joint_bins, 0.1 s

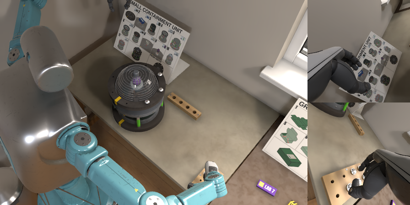R joints 84 82 -97 80 129 -44 -65, 478 -488 800, -1 1 -100, 74 67 0, 15, tips 17 26 107, 17 68 107, 7 43 74. L joints 128 56 -93 90 94 -75 19, 580 299 1122, 0 0 -100, -96 29 0, 49, tips 16 -15 124, 21 -79 125, 4 -79 125. Torso joints 233. Base. Camera 9 -752 2050, 34 46 -82, 81 -59 0

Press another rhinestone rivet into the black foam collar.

127 126 124 122 136 129 119 39 128 128 128 128 128 128 128 128 128 128 128 128 128 128 128 128 131 128 128 128 128 128 128 128 128 128 128 128 128 128
